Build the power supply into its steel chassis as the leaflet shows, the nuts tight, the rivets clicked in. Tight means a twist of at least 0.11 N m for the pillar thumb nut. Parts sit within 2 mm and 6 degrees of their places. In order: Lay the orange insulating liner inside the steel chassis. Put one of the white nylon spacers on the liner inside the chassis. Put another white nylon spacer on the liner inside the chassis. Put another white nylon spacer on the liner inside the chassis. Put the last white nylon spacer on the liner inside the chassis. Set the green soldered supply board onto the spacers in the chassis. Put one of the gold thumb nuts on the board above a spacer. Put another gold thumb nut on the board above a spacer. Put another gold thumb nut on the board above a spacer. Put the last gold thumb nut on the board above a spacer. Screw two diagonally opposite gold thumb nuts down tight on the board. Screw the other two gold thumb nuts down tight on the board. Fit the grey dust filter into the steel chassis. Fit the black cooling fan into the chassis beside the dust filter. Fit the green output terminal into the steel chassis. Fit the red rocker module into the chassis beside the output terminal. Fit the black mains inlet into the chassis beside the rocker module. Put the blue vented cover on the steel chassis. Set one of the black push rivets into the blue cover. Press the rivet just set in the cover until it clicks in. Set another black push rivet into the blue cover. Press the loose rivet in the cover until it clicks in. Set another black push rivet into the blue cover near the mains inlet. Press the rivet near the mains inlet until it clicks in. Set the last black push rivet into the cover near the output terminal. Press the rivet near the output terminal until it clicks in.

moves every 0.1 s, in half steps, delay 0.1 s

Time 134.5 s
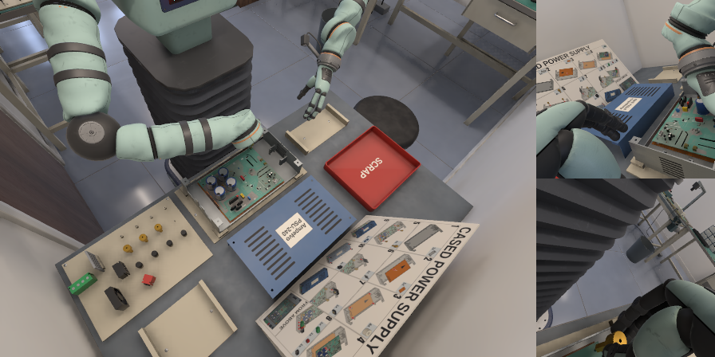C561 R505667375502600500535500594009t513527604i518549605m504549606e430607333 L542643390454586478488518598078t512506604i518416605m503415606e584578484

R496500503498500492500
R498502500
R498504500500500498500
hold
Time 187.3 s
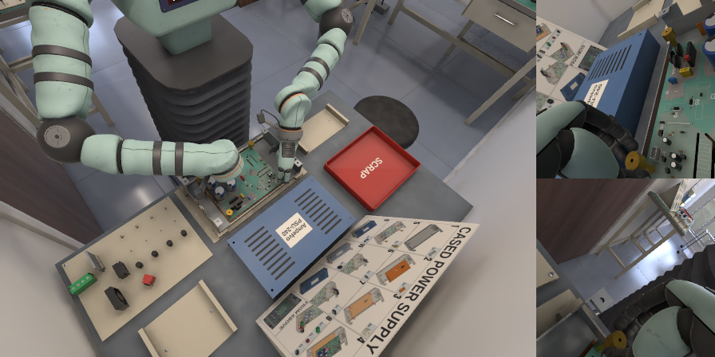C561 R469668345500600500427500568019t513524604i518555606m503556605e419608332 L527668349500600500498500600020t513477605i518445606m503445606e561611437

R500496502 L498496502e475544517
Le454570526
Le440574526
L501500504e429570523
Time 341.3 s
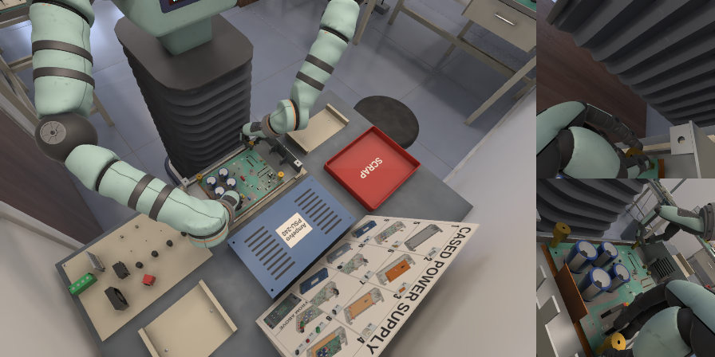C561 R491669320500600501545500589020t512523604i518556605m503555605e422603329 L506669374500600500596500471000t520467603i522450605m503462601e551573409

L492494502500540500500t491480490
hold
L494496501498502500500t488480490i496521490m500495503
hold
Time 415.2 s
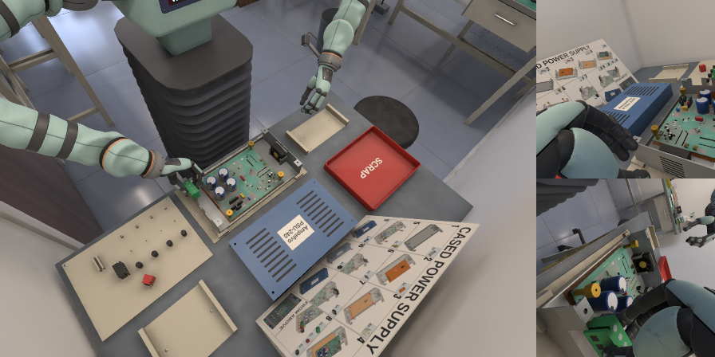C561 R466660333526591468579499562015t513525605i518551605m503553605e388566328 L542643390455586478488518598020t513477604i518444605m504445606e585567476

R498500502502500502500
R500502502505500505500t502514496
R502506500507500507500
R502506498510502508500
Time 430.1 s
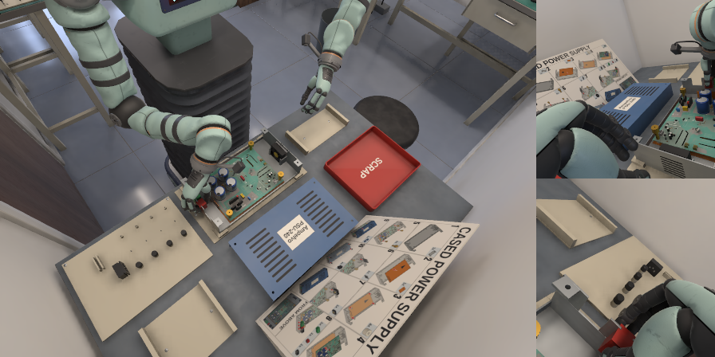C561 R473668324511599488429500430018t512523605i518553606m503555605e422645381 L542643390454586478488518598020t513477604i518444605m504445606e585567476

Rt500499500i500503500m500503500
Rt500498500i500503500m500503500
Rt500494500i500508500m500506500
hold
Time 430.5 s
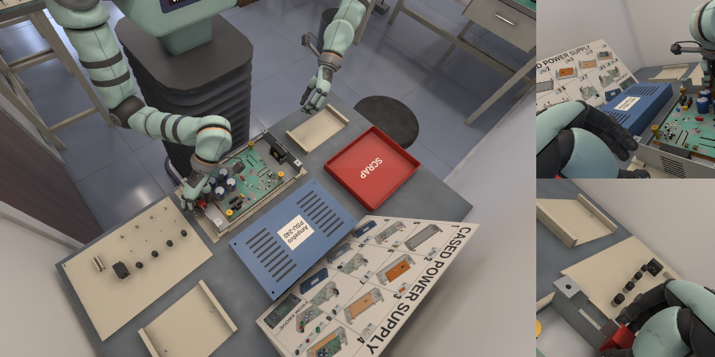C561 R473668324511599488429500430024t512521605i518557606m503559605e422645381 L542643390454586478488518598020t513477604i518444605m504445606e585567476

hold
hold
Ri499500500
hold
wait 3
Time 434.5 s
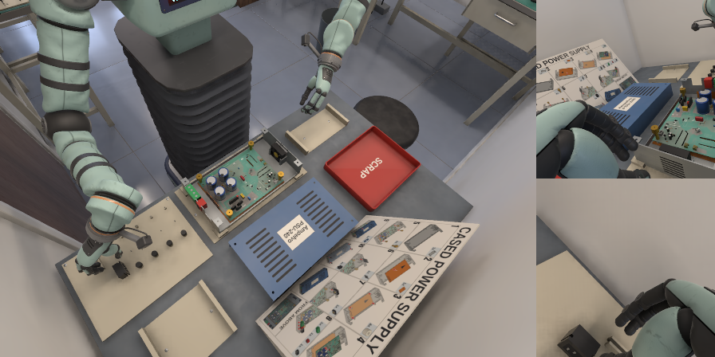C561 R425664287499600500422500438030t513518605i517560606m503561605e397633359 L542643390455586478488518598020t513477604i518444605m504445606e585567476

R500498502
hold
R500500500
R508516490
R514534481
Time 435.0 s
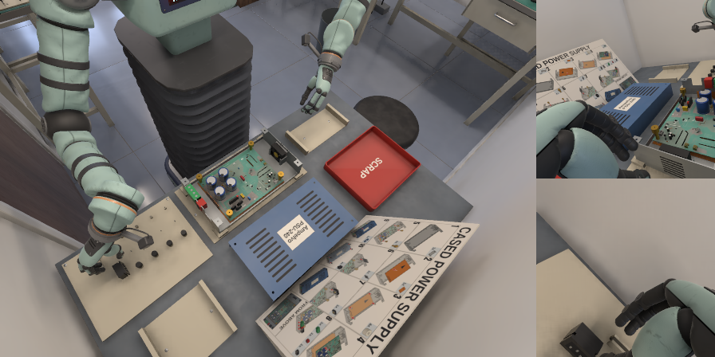C561 R426665286500600500422500438030t513518605i517560606m503561605e397633358 L542643390455586478488518598020t513477604i518444605m504445606e585567476

R511540485502500500500
R505534495
R500518502
hold
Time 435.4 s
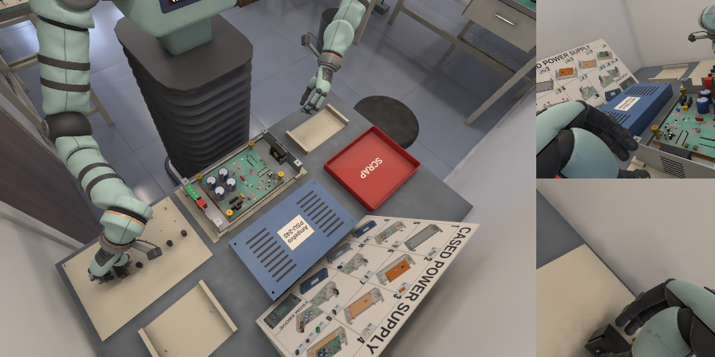C561 R428674284499600501422500438030t513518605i517560606m503561605e399632356 L542643390454586478488518598020t513477604i518444605m504445606e585567476

hold
hold
Rt500503500i500496500m500497500
R498498500t500505500i500494500m500495500
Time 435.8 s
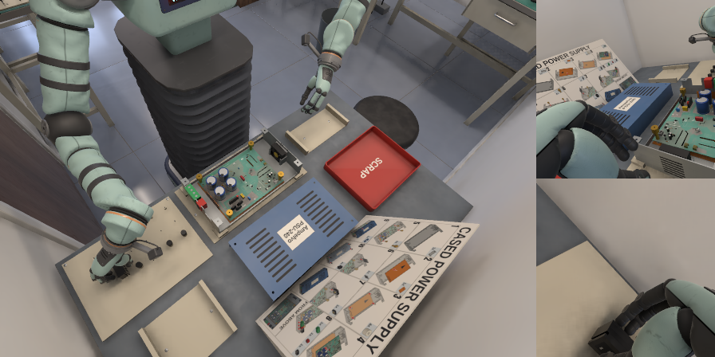C561 R428674284500600501422500438029t513518605i517560606m503561605e399632356 L542643390455586478488518598020t513477604i518444605m504445606e585567476

Rt500505500i500494500
Rt500505500i500493500m500495500
Rt500505500i500493500m500495500
Ri500493500m500495500
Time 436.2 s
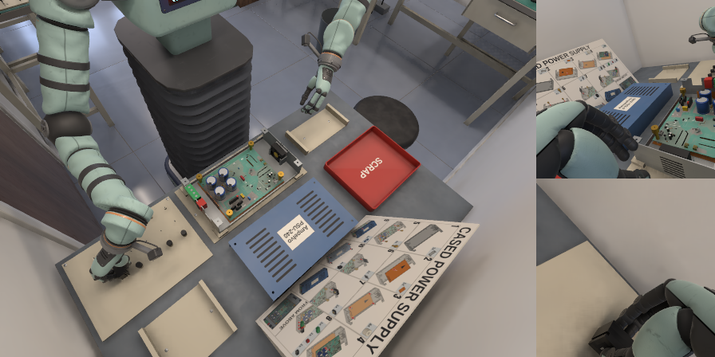C561 R428674284500600501422500438018t513523605i517553606m503554605e398632356 L542643390454586478488518598020t513477604i518444605m504445606e585567476

Rt500499500i500499499m500495500
Rt500503499i500495499m501500500
Rt501509497i500493497m500499499
Rt501516496i500490497m500498499
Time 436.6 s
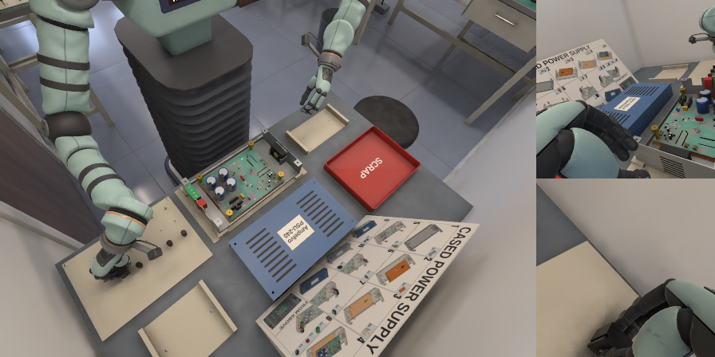C561 R428674284500600501422500438017t513522605i517551606m503552606e398632356 L542643390454586478488518598020t513477604i518444605m504445606e585567476

Rt501517495i500489496m500496498
hold
Ri499489496
hold
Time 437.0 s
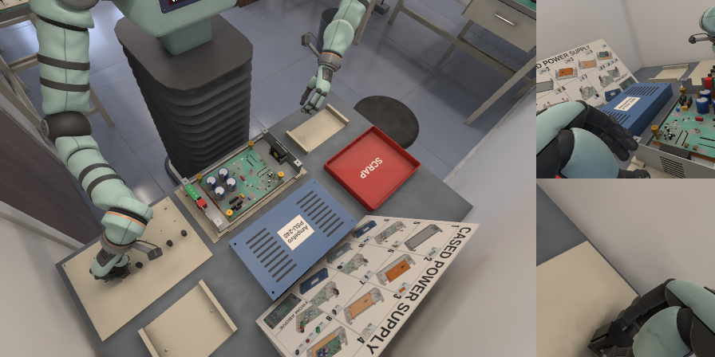C561 R428674284500600501422500438015t512524604i519550606m503553605e398632356 L542643390454586478488518598020t513477604i518444605m504445606e585567476

hold
hold
Rt503515495
hold
R500492502
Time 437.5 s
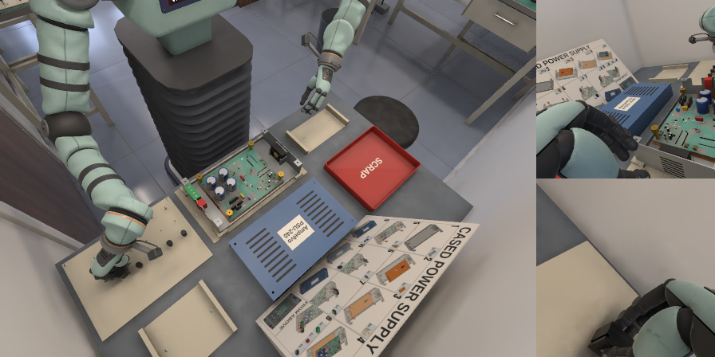C561 R428674284500600501422500438015t512524604i518550606m503553605e398632356 L542643390454586478488518598020t513477604i518444605m504445606e585567476

R500466502e497496496
R500440502
R501432504
R506434507500496500500
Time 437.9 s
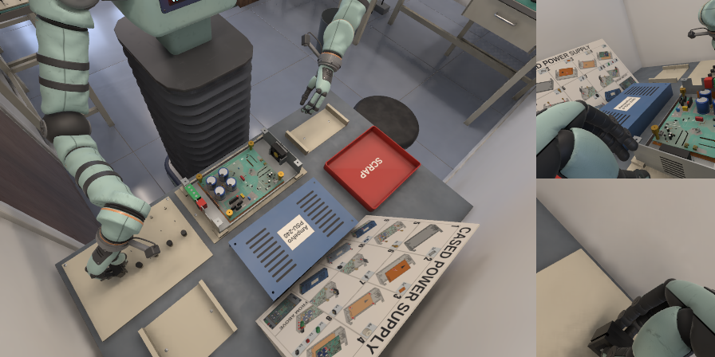C561 R428667284500600501422500438015t513524604i518550606m503552605e399632356 L542643390454586478488518598020t513477604i518444605m504445606e585567476

R517446513500474500500
R526460519500452502500e458484496
R531476524501434504500
R536488527501422504500
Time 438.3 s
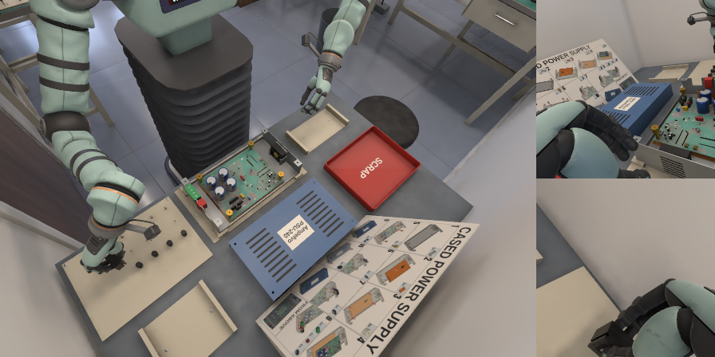C561 R433655287499600500440500420015t513524604i518550606m503552605e392629356 L542643390454586478488518598020t513477604i518444605m504445606e585567476

R541496531500418502500
R543498532500418502500
R544500534501418504500
R546500534503416504500
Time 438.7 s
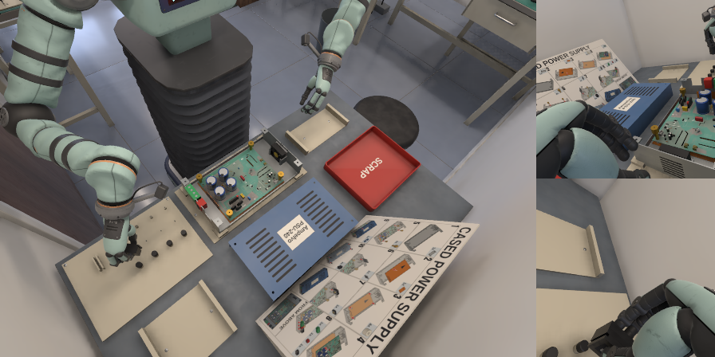C561 R440654292496600499490498401015t513524604i518550606m503552605e381623355 L542642390455586478488518598020t513477604i518444605m504445606e585567476

R546498534502416502500
R544496534502418502500
R543498532500418500500
R543498532498416500500
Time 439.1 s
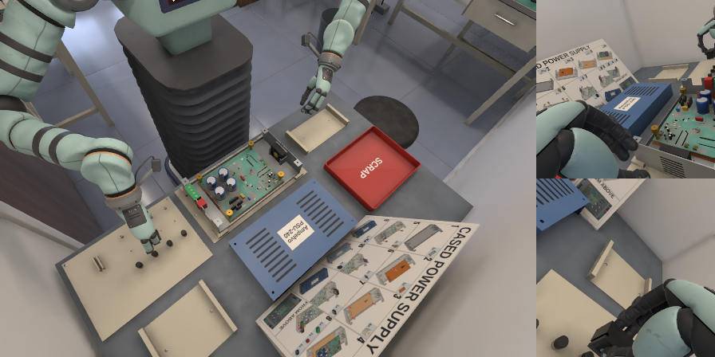C561 R452655300494600496557501418015t513524604i518550606m503552605e373612351 L542643390454586478488518598020t513477604i518444605m504445606e585567476

R543496532498416500500
R543496532498418498500
R543496532498418498500
R543498532498418498500e529488470
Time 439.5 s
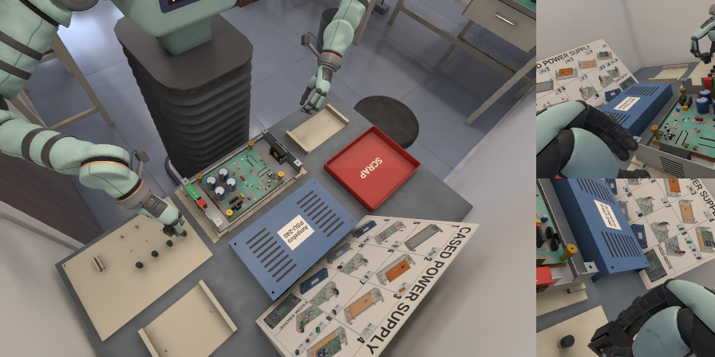C561 R462655307497600491595500467015t513524604i518550606m503552605e374605345 L542643390455586478488518598020t513477604i518444605m504445606e585567476

R543498532498418498500e539502472
R543498532498418498500e549508472
R543496530498418498500e560510472
R541498531498420500500t503515496e566512474
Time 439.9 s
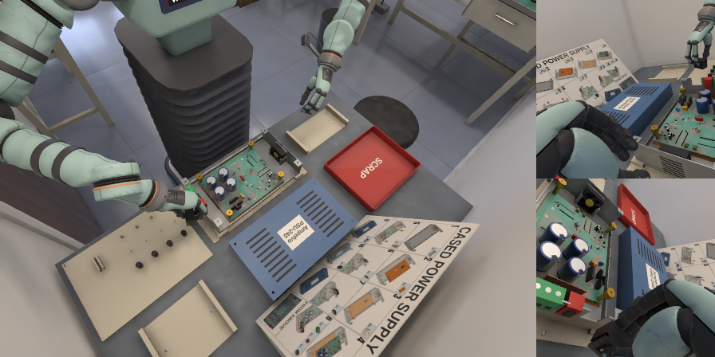C561 R471655314504599489596500529015t513524604i518550606m503552605e384606339 L542643390455586478488518598020t513477604i518444605m504445606e585567476

R531508524498440500500
R520516516498464500500
R508510509498482500500
hold
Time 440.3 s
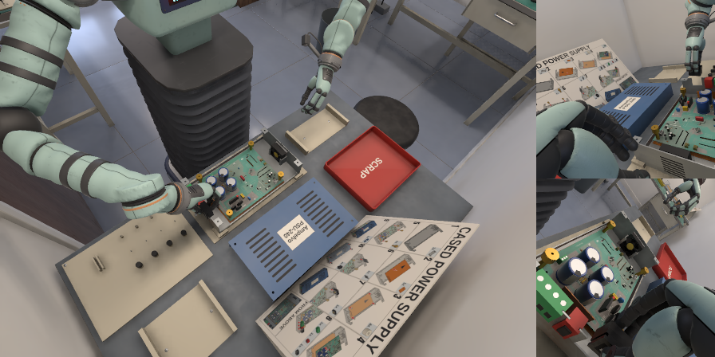C561 R478657318508599490578500563015t513524604i518550606m503552605e392609337 L542643390454586478488518598020t513477604i518444605m504445606e585567476

hold
R498498502502504498500
R500498502504508497500
R503496504504508497500
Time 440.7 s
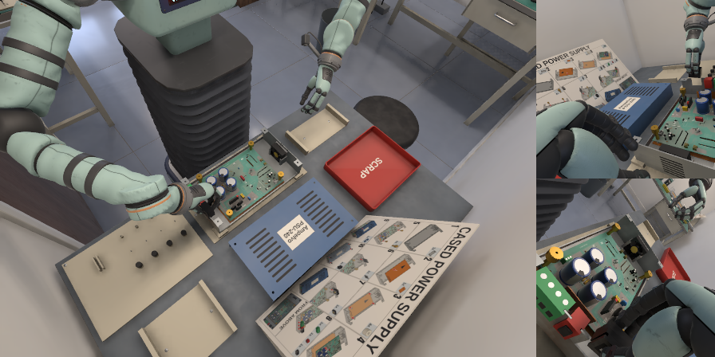C561 R478658318508599490577500564015t514524604i518550606m503552605e393609337 L542642390455586478488518598020t513477604i518444605m504445606e585567476

R501496504502506498500
hold
R498496502500502500500
hold
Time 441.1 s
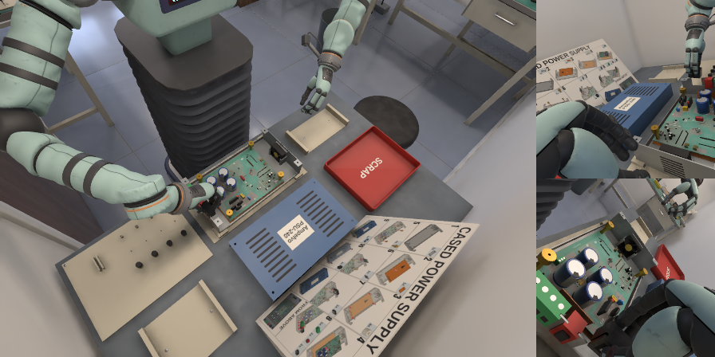C561 R478658319509599491579498561015t514524604i518550606m503552605e392609337 L542643390454586478488518598020t513477604i518444605m504445606e585567476

hold
R500504500
R500510500
R500508502500498500500
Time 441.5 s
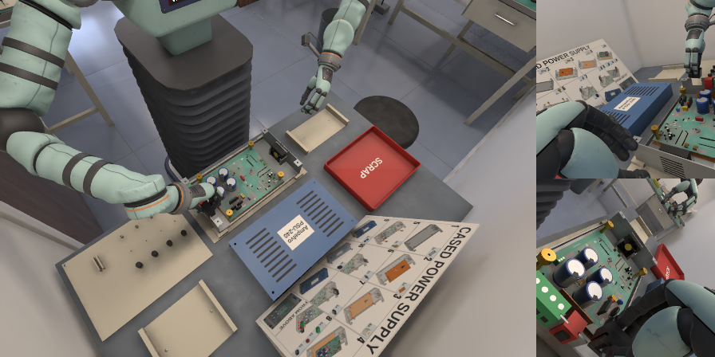C561 R478659318509599491580498560015t514524604i518550606m503552605e393610338 L542643390454586478488518598020t513477604i518444605m504445606e585567476

R498504502
R497500505
R495498505
R496500503505500503500
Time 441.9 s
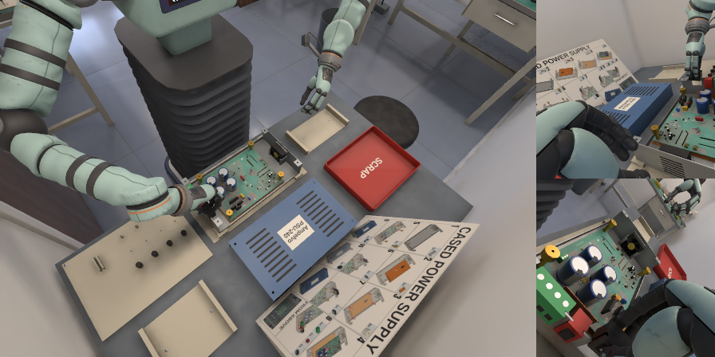C561 R478660319509599491579498561015t514524604i518550606m503552605e392611338 L542643390454586478488518598020t513477604i518444605m504445606e585567476

R500502500510500508500
R504504497513500512500
R505506495513500512500
R502504498507500507500
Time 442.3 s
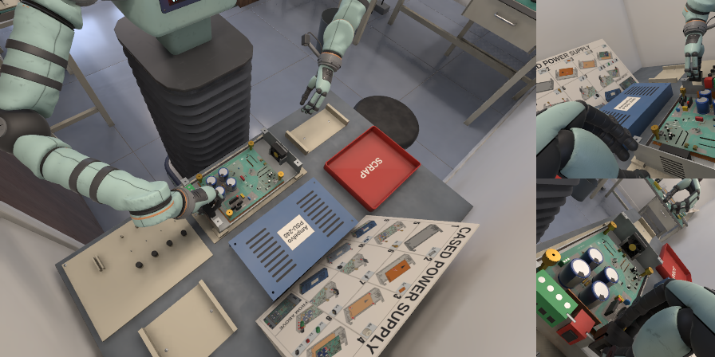C561 R478661319504600498579498561015t513524604i518550606m503552605e396610336 L542643390455586478488518598020t513477604i518444605m504445606e585567476

hold
hold
hold
hold
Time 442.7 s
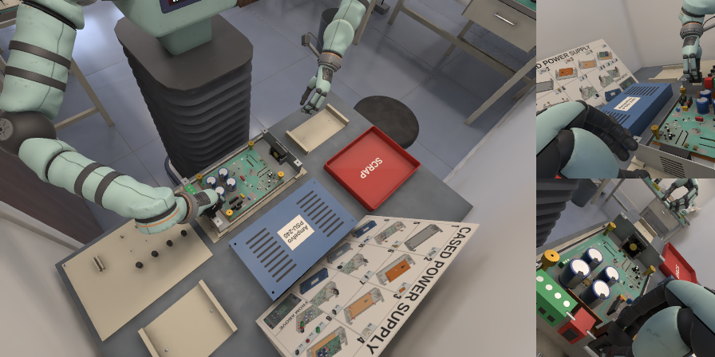C561 R479662318501600501579498561015t514524604i518550606m503552605e398610335 L542642390455586478488518598020t513477604i518444605m504445606e585567476

R500508500500500502500
R500518500
R500520502
R498516502
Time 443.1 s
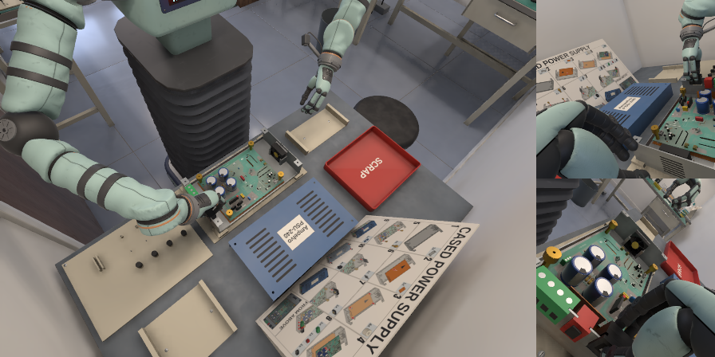C561 R479664318500600502579499561015t514524604i518550606m503552605e399611336 L542643390454586478488518598020t513477604i518444605m504445606e585567476

R498506502500500500500
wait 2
Rt501511497i499491497m500497499
Rt500504499i500497499m500499499
Rt500499500i500501500m500501500
Rt500499500i500501500m500502500
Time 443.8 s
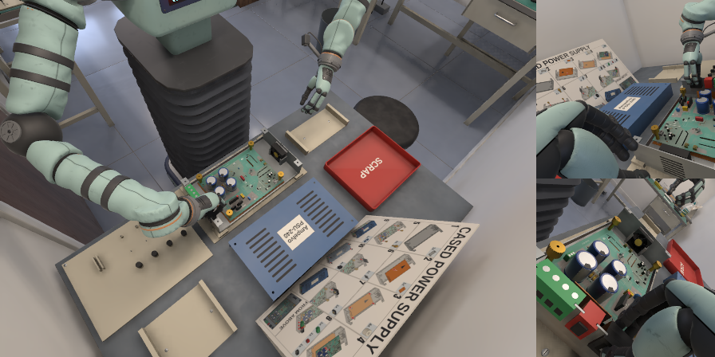C561 R479666318500600502579499561016t513523605i518551606m503552605e400612336 L542643390454586478488518598020t513477604i518444605m504445606e585567476

Rt500498500i500502500m500502500
Rt500498500i500502500m500503500
Rt500494500i500507499m500506500
Rt500495500i500509499
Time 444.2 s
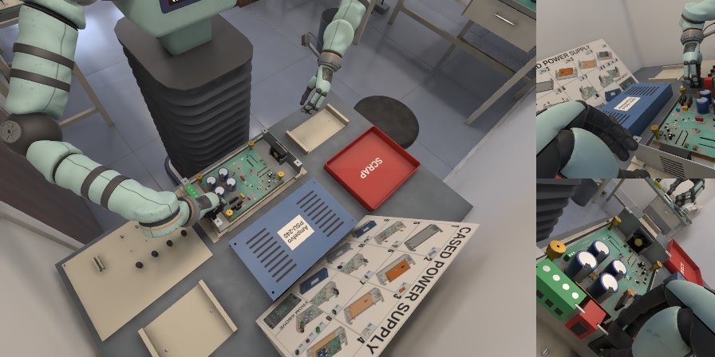C561 R479666318500600502579499561022t513520605i518554606m503556605e400612336 L542643390454586478488518598020t513477604i518444605m504445606e585567476

Rt500497500i500507500
Ri500503500m500502500
Rt500501500
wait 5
R498494500
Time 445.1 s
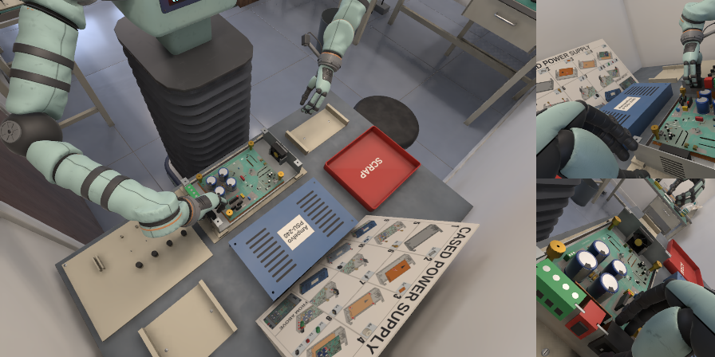C561 R479666318500600502579499561030t513518605i518561605m503560605e400612336 L542643390454586478488518598020t513477604i518444605m504445606e585567476

R498478500
R498462502
R500464502
R500472502
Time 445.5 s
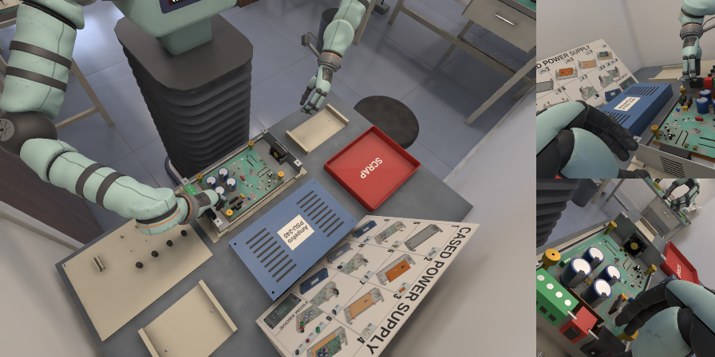C561 R479661318500600501579499561030t513518605i518561605m503560605e398609335 L542643390454586478488518598020t513477604i518444605m504445606e585567476

R498484502
hold
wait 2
Lt500506501i500492501m500496500
Lt500524501i500473498m500481500
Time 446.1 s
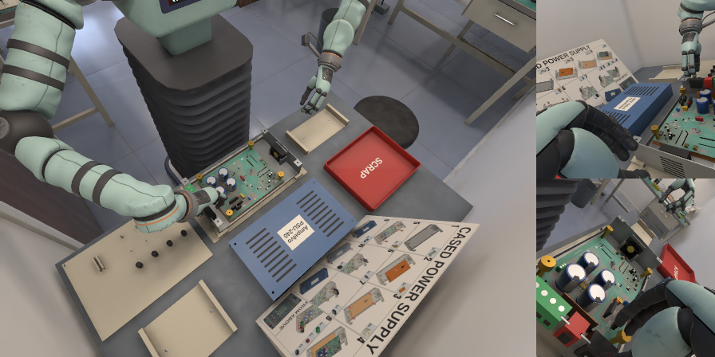C561 R479659318500600502579499561030t513518605i518561605m503560605e398608334 L542643390454586478488518598020t513477604i518444605m504445606e585567476

Lt499540495i500456491m500465496
Lt499543488i499459487m500453488
Lt499534485i500469486m500465488
Lt499519488i500484490
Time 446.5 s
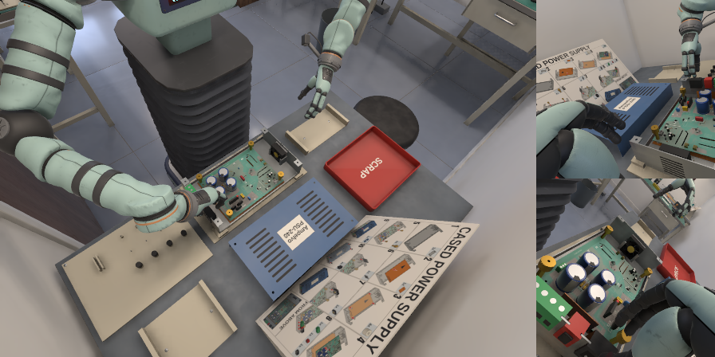C561 R479659318500600502579499561030t513518605i518561605m503560605e398608334 L542643390454586478488518598081t512511603i518406600m504413603e585567476

Lt501509493m500490493
Lt502504496
Lt500502497m500496497
Rt499494501i500508500m500504501
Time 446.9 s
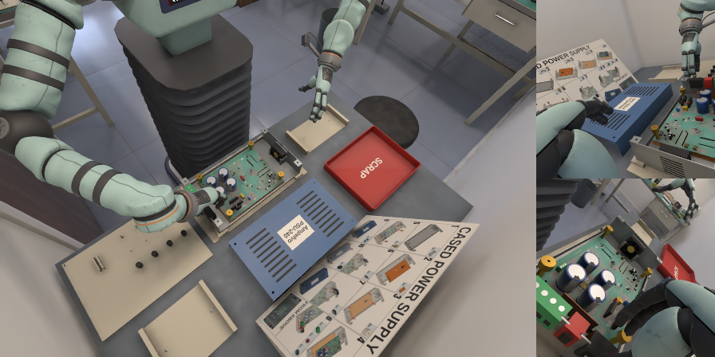C561 R479659318500600502579499561030t513518605i518561605m503560605e398608334 L542643390454586478488518598081t512530591i518390590m503391592e585567476

Rt499478500i500525497m500517500 Lt499500499
Rt499463493i500540490m500531496 Lt501500500
Rt499459486i499538487m500543488
Rt499469485i500528486m500532488 Lt501500500
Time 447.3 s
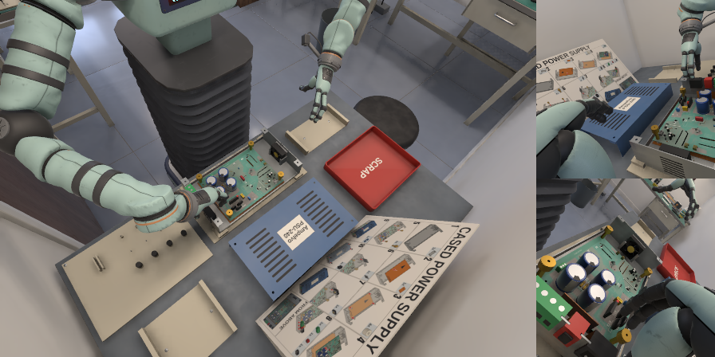C561 R479659318500600502579499561080t512493604i518590601m503581604e398608334 L542643390454586478488518598081t512531589i518390590m503389591e585567476

Rt501483489i500514491
Rt501494494m500509494
Rt501498497
R503496495502506500500t500499498 L501498496500498500500
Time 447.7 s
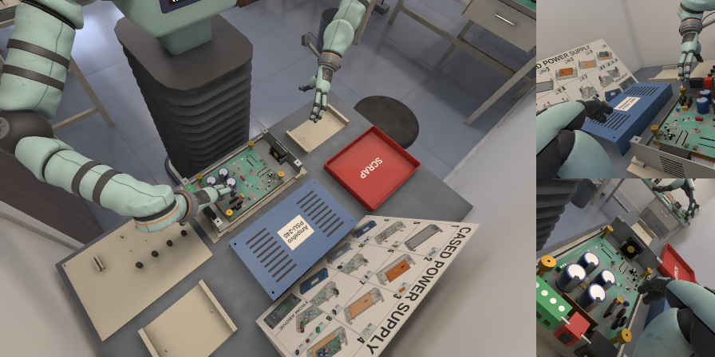C561 R479659318500600502579499561081t513470591i518609590m503607593e398608334 L542643390454586478488518598081t513531589i518390590m503389591e585567476

R518496470504536499500 L515498462505488495500
R535498442508570500500 L530496427511476492500
R543498428510584500500 L537496411514472489500
R544498426508586498500 L536496407514472489500
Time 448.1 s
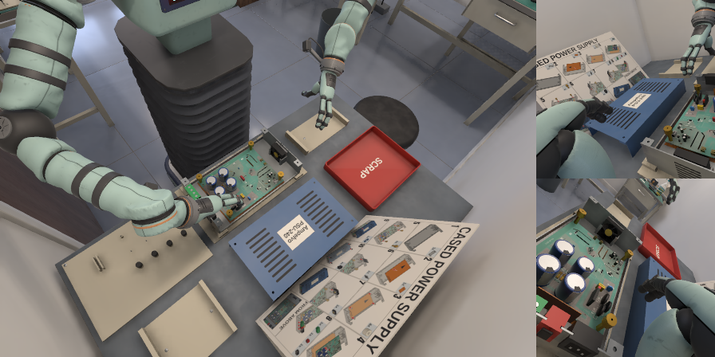C561 R484659310501600506596497529081t513469589i518610590m503610591e401609334 L547643379460589478477513596081t513531589i518390590m503389591e584561461

R545496428507588496500 L537494409514472489500
R543494430507588496500 L537496411514470489500e454452383
R543494430508586498500 L537496413514470487500
R543496432508584498500 L537496411514472487500
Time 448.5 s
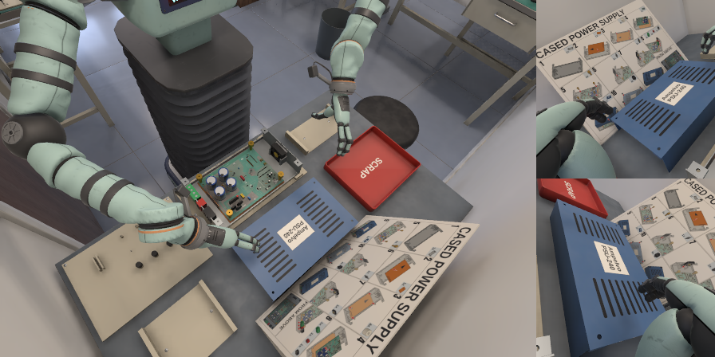C561 R494659293507599511593497465081t513469589i518610590m503610591e407608332 L556643359471594481457505590081t513531589i518390590m503389591e574552436

R541506439506580499500 L539496409514472487500e417476390
R534518448504568499500 L537498411514470487500e407492394
R520532469502540500500e538508507 L532512424510474490500e412518410
R508538490e531518514 L523528440506480491500e433546430
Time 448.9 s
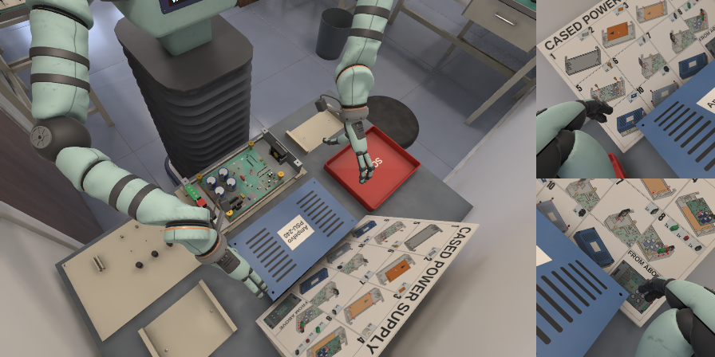C561 R502663280514598511563500422081t513469589i518610590m503610591e419610332 L565644339483598487440500580081t513531589i518390590m503389591e556550414

R502524500 L511546465505488493500e472568465
R501504504 L504556487e507578494
L502566502e520586506
L503566505e516584511
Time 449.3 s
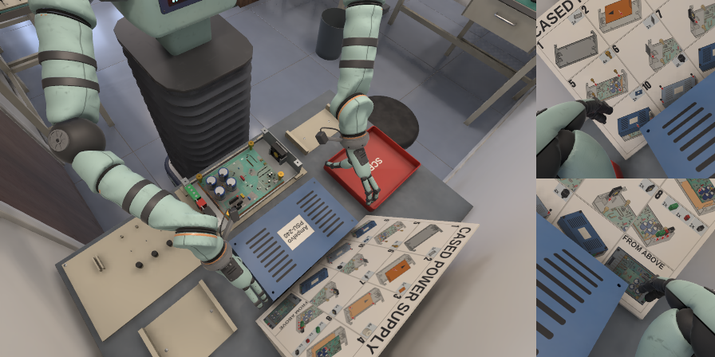C561 R502668279514598511560500420081t513469589i518610590m503610591e421612334 L567653332487599489434500575081t513531589i518390590m503389591e553560410

L501558504e510578510
L500548502e502564510
L499526504498500500500
L499506504
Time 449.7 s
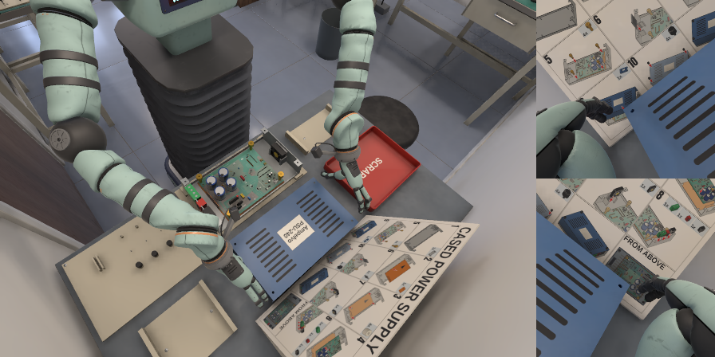C561 R502668280514598511561500420081t513469589i518610590m503610591e421612334 L567667332487599489434500575081t513531589i518390590m503389591e556577412

R499496504
L499496504
hold
hold
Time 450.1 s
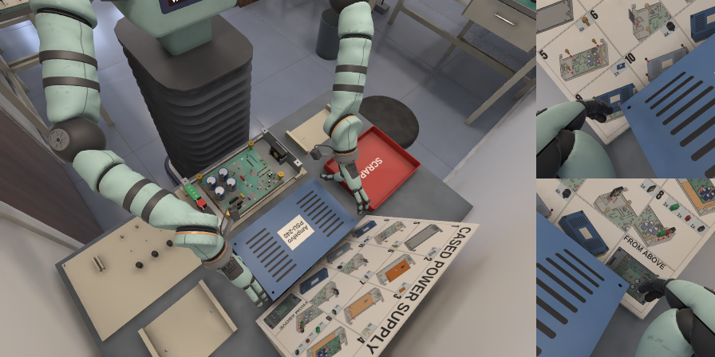C561 R502668280514598510561500420081t513469589i518610590m503610591e421612334 L567668332487598488434500575081t513531589i518390590m503389591e556577413

R501496504
L499496506
R501496504
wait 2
R501512506 L500512502e496526503
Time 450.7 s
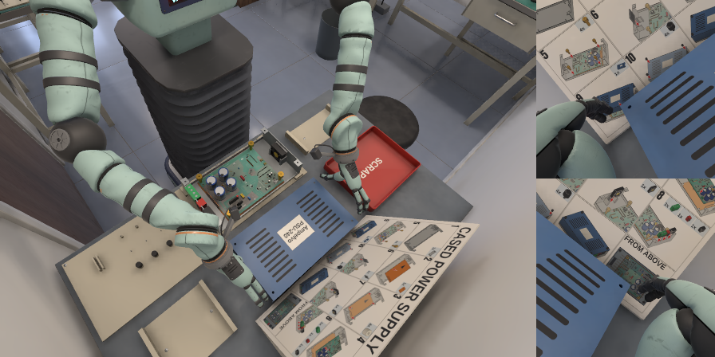C561 R503668280514598510561500420081t513469589i518610590m503610591e421612334 L567668333487598488434500575081t513531589i518390590m503389591e556577413

R502526508 L500528500e493546504
R504524509 L496528501
R508516509 L491518498
R510504510 L489506496
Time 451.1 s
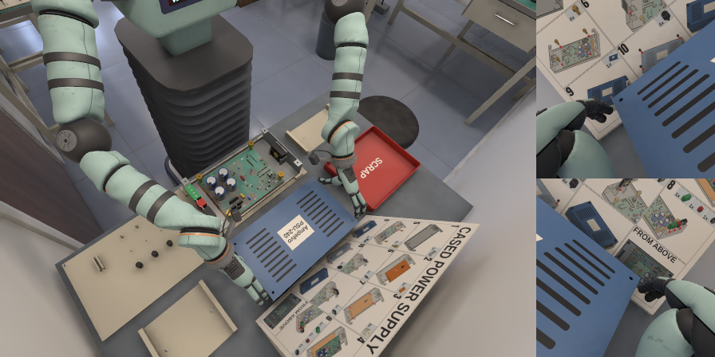C561 R504673281514598511561500420081t513469589i518610590m503610591e423614336 L567673331487598488434500575081t513531589i518390590m503389591e554584413

R508498511 L487498496
R506496509
Rt502500500 Lt503500500
Rt504500500 Li502501500
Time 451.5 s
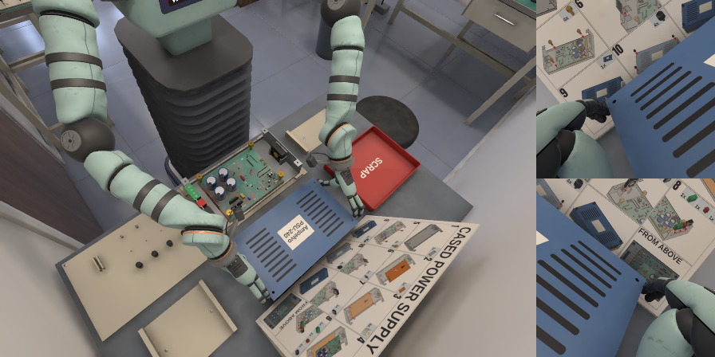C561 R505674282514598511560500420081t510469589i516610589m503610591e424614336 L566674331487598488434500575081t510531589i516389590m503389591e553585412

Ri503500501 Lt505500500i503501500
Rt505499500i504500501
R501488506i504499501 L496488501t506501500i504500500
R501478506t506499500 L496478501
R503464505i505499501 L495464503t507501500i504500501
R503452505i505500500 L495452503i504500501
